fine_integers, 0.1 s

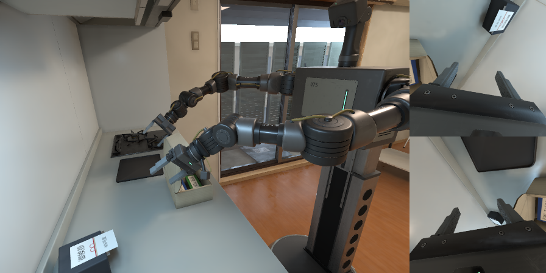R 774 -420 205, 78 23 -59, -63 30 -72, 85. L 788 -32 207, 76 -28 -58, 65 26 72, 84. Base. Camera 865 566 557, -33 -88 -35, -93 37 -3
77419,-42001,20486,-14188,17263,-4440,8494,78816,-3200,20659,14660,16727,4084,8443,0,0,0

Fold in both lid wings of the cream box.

76103,-41619,20435,-14082,17121,-4515,8506,77292,-3681,20515,14539,16585,4151,8462,11,0,-1
